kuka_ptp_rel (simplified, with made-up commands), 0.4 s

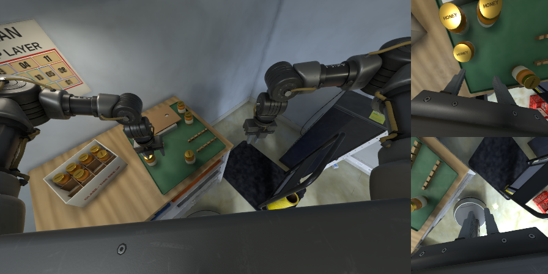R joints 98 37 -107 122 -76 -1 -6, 441 -240 222, 0 0 -100, 0 -100 0, 22. L joints 89 30 -112 113 -70 -10 0, 449 208 138, 0 0 -100, 15 -99 0, 62. Torso joints 822. Base. Head -5 55. Camera 122 -6 727, 57 -5 -82, -8 -100 0

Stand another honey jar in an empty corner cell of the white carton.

R: PTP_REL {A1 -0.02, A2 0.05, A3 -0.02, A4 -0.06, A5 0.03, A6 0.00, A7 -0.12}
L: PTP_REL {A1 -1.40, A2 -13.96, A3 2.62, A4 -8.85, A5 -1.71, A6 2.50, A7 1.87}
